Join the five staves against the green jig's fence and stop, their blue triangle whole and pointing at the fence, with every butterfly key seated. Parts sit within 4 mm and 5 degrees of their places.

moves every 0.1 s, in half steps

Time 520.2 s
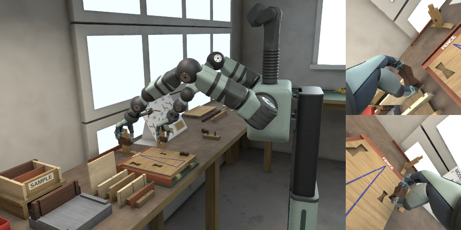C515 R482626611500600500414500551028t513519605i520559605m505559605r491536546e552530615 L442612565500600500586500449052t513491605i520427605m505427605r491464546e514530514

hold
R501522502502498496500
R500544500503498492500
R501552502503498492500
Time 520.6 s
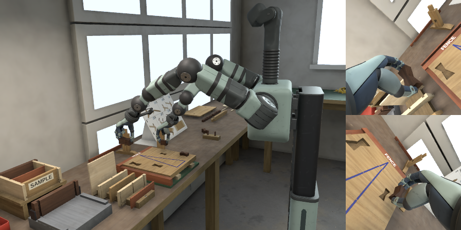C515 R482632612504600501414503550028t513519605i520559605m505559605r491536546e550534614 L442612566500600500586500449052t513491605i520427605m505427605r491464546e514530514

R500546503503498492500
R501542504503498492500
R501538502502498493500
R498528501505500490500 Lt501468492m500517497
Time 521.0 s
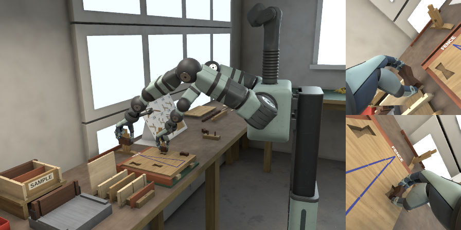C515 R482641613510599504413507549028t513519605i520559605m505559605r491536546e547541613 L442612566500600500586500449052t512491605i520427605m505427605r491464546e514530514

R497516500505500488500
R497510497503500492500
R497508500
R496504501
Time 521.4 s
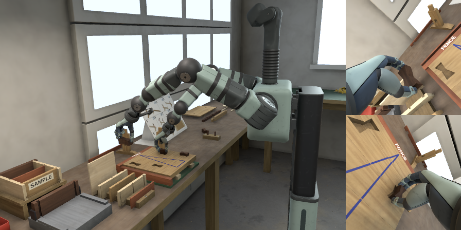C515 R481643612515599506414510550028t513518605i520559605m505559605r491536546e545545610 L442612566500600500586500449052t511491604i520427605m506427605r491464546e514530514

R496504501
R500504497504500507500e497512503
R505502493509498516500e497510505
R505502493e498508507
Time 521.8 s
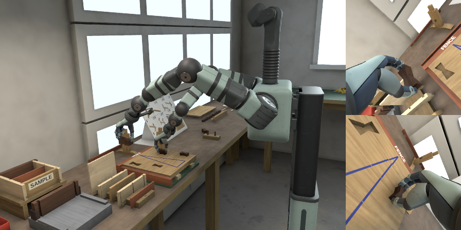C515 R480643611508599510413502549028t513518605i520559605m505559605r491536546e545546610 L442612566500600500586500449052t511491604i520427605m506427605r491464546e514530514

R503502495501500504500e498512513
R504502499492500507500e499510533
R505500503484500512500 L503498500t504468493
R507500505478500514500
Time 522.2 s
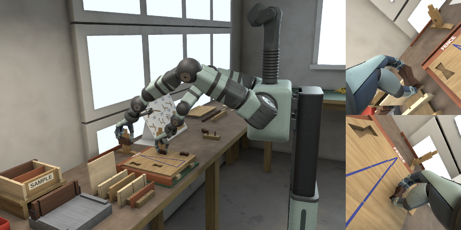C515 R480644611503600503413501549028t513518605i520559605m505559605r491536546e545547616 L442612566500600500586500449052t512492604i520427605m506427605r491464546e514530514

R508500506479500513500
R507502505491500505500
R504504502502500499500
hold
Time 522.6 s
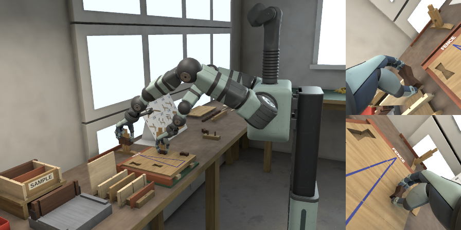C515 R481645612500600498413501549028t513518605i520559605m505559605r491536546e546546621 L442612566500600500586500449052t512492605i520427605m506427605r491464546e514530514

hold
hold
hold
R503504503502500499500
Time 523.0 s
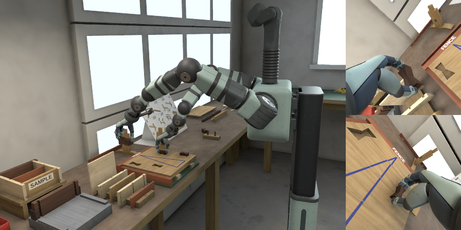C515 R481645612500600498413501549028t513518605i520559605m505559605r491536546e546546621 L442612566500600500586500449052t512492605i520427605m506427605r491464546e514530514

R503510503503500497500t501524493i499489497m500490496
Rt500508498i500496499m500496499
R503502503t499500500i500501500m500501500
Rt500499500
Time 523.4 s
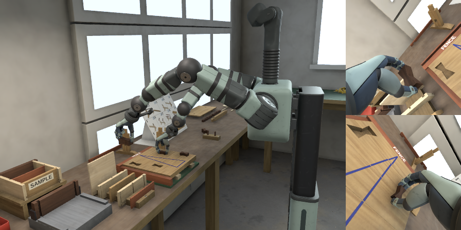C515 R480646612501600499413501549031t513516605i520559605m505560605r491536546e545547620 L442612566500600500586500449052t512492605i520427605m506427605r491464546e514530514

R503500503i500501500m500501500
Ri500502500m500502500
R504494502t500499499i500504500m500504500 L504500502
R504474502501500502500t500496499i500507500m500506500r500499503 L508512512
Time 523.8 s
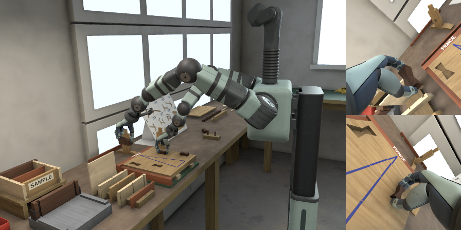C515 R481645612501600499413501549035t513515604i520562605m505563605r491536547e546547620 L442613566500600500586500449052t512492605i520427605m506427605r491464546e514530514

R505450506t499497499i500504500m500504500r500499504 L511528525
R517432525501504502500t500496500i500505500m500505500r500499504 L515546539
R528422547501510502500t500495500i500506500m500507500r500499505 L520558548t504468492i498517499
R538420562500512500500t500492500i500509500m500509500r500499504 L522564553
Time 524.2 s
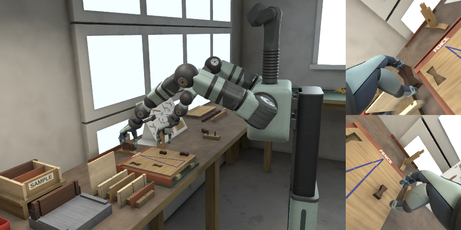C515 R484630619500600500415500553048t513509604i520570605m505570605r491534552e551537624 L445624575500600500586500449052t513492605i520427605m506427605r491464546e512535520

R543424571500514500500i500507500m500507500r500500504 L520564551
R548436577500516500500 L515552542
R552452585500518500500 L513538531
R554476591500518500500 L507518515
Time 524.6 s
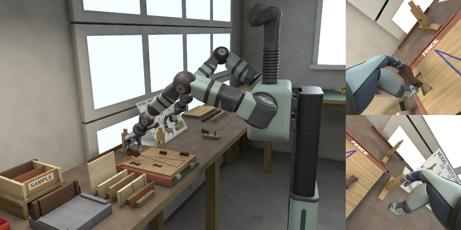C515 R494618637500600500422500563058t513504604i520575605m505575605r491534555e562525634 L448634583500600500586500449052t514491604i520427606m506427605r491464546e510543528

R557498594500518500500e538500560
R557514594500520500500
R558522595502520499500
R557522594502518499500 Lt501468492
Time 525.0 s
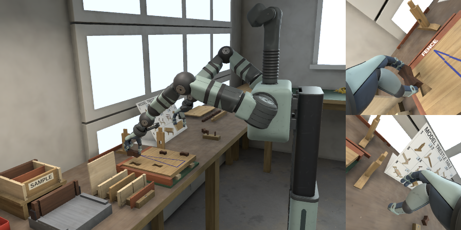C515 R506622657500600500432500573058t513504604i520575605m505575605r491534555e570525646 L448634583500600500586500449052t514491604i520427606m506427605r491464546e510544529

R555522592500518500500
R557522594500520500500
R557520594500520500500
R555520592502520499500
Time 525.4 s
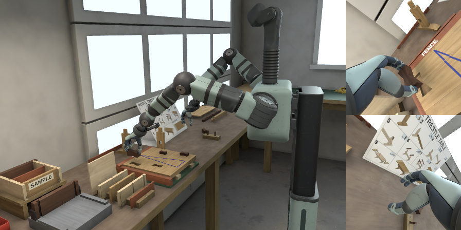C515 R518627678500600499444500583058t513504604i520575605m505575605r491534555e579528656 L448634583500600500586500449052t513491604i520427606m506427605r491464546e510544529

R557522591502518499500e535526544
R557522591501518502500e538530544
R558522595501520502500e535530538
R557520594500520500500
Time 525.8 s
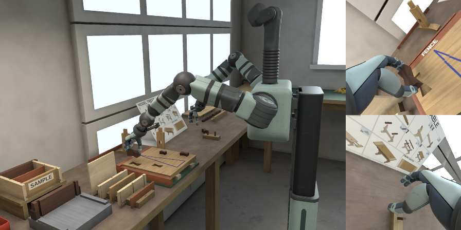C515 R529632698500600500456500590058t513504604i520575605m505575605r491534555e587533665 L448634583500600500586500449052t513491604i520427606m506427605r491464546e510544529

R557520591500520500500
R557520591502520499500 Lt500468492
R557522591502518499500
R554526588501518502500
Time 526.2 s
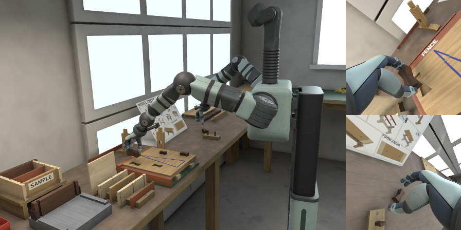C515 R541637719500600500469500595058t513504604i520575605m505575605r491534555e593539671 L448634583500600500586500449052t511491604i520427606m506427605r491464546e510544529

R553530583500518500500
R543528568500514500500
R532522549503510500500
R517510523503506500500
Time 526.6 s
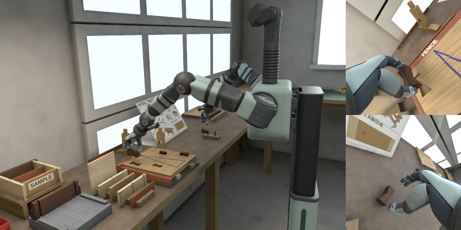C515 R549643733500600500478500597058t513504604i520575605m505575605r491534555e595547674 L448634583500600500586500449052t511491604i520427606m506427605r491464546e510544529

R507502505
hold
R500496497 L503498497
R500496497 Lt504468493m499517497
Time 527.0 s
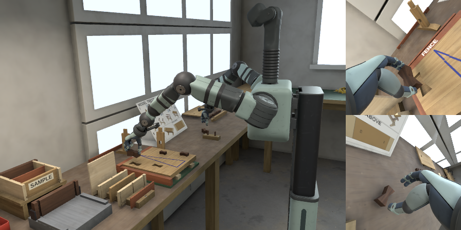C515 R549643733500600500478500598058t513504604i520575605m505575605r491534555e595548675 L448634583500600500586500449052t511491604i520427606m506427605r491464546e510544529

hold
R500496494
R499496493
R499496493
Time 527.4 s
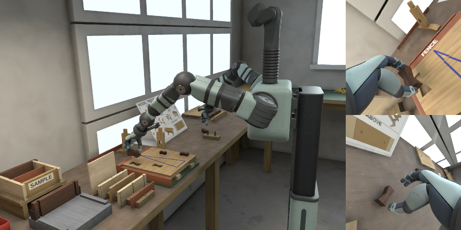C515 R549643732500600500478500598058t513504604i520575605m505575605r491534555e595547675 L448634583500600500586500449052t512492604i519427606m505427605r491464546e510544529

hold
hold
R500514497500502500500 L506516495500500497500
R499532496 L510534494500502494500
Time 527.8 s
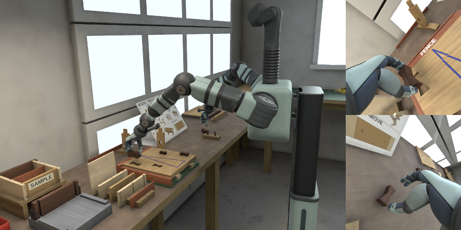C515 R549645732500600500479500598058t513504604i520575605m505575605r491534555e594548675 L449637583502600500586498449052t512492604i519427606m505427605r491464546e510545529

R499542496500502500500 L509538492502502493500
R499542496t500504500i500497500m500498500 L508532493503502495500
R500536497t500508500i500494500m500495500 L502522493505500493500
R502528496 L498514494506500492500
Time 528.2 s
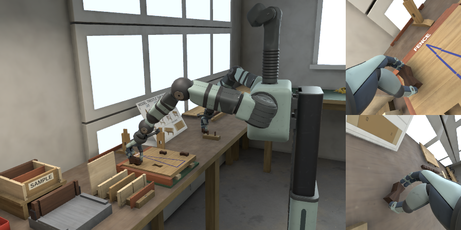C515 R548654732500600500480500598050t513509604i520571605m505572605r491534555e590554675 L450643582507600502585495448052t512492604i519427606m505427605r491464546e508549528

R502514496t500506500i500494500m500495500 L498508494503500495500
Rt500499500i500499500m500495500 L497508497
Rt500506500i499497500m500498500 L496504498
Rt501519498i499492500m500493499r500500498 L495502497
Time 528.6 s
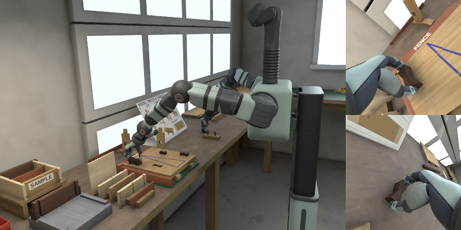C515 R548656732500600500480500598047t513510604i520569605m505570605r491534555e589556675 L449644582508600503585494448052t512492604i519427606m505427605r491464546e507552528

R502498499t502531493i499486498m500488497 L495504494504500505500
Rt502532492i499484498m500486497r500500498 L499502490505500509500
Rt503532491i499482497m500484496r500500498 L501502489504500507500t502467492i500515499
Rr500500498 L499502490
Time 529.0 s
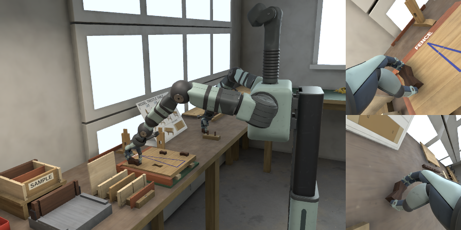C515 R548656732500600500480500598044t512512604i520569605m505569605r491534552e589556675 L448645581504600506585499447052t513492604i520427606m505428606r491464546e507552526

Rr500500498 L500500494495500504500
Rr500500498 L502500496488498508500
L503500500485498510500
Rr500501498 L503502500487500509500
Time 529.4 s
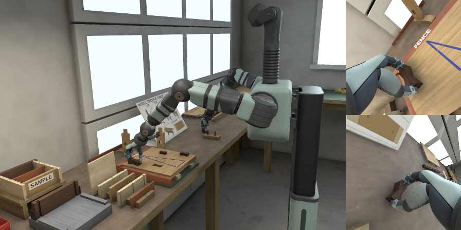C515 R548656732500600500480500598044t513512604i521569605m506569605r491534550e589556675 L448645582499600498585499448052t513492604i521427606m505428606r491464546e508551529

L502502499
L503504497502500499500
Rr500501498
hold
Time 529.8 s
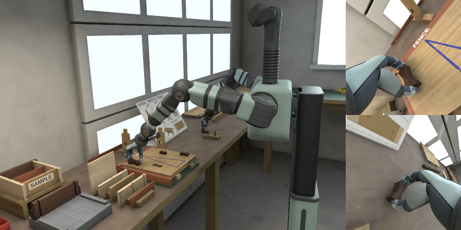C515 R548656732500600500480500598044t512512604i521569605m506569605r491536548e589556675 L449646582499600497585499447052t513492604i521427606m505427606r491464546e508551530

hold
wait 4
L502498496t500468492i499516498
hold
hold
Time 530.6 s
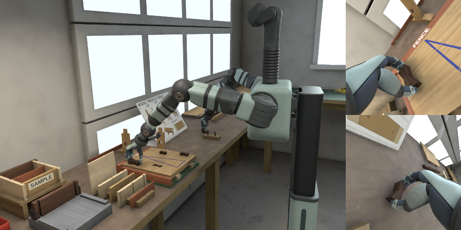C515 R548656732500600500480500598044t513512604i521569605m506569605r491536547e589556675 L449646582499600498585499447052t512492604i521427605m505427606r491464546e508551530

R500476497 L500504497
R500450494 L499510498502500499500t500475496i499512500m500512498
R492428481500496500500e522454495 Lt500491499i500504500m500504499
R484420466500490500500 L502500496t500499500i500499500m500499500
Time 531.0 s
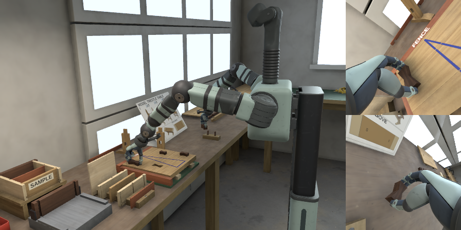C515 R547645730500600500477500597044t513512604i521569605m506569605r491536547e593550675 L448647582500600498585499448053t512493604i521427606m505427605r491464546e508552530

R470422447500482500500 Lt501500500i500499500
R463434429500476500500 L500498497t500501500i500499500m500499500
R455448417500472500500 Li500499500m500499500
R454462410500470500500 L503494497t500502500i500497500m500497500
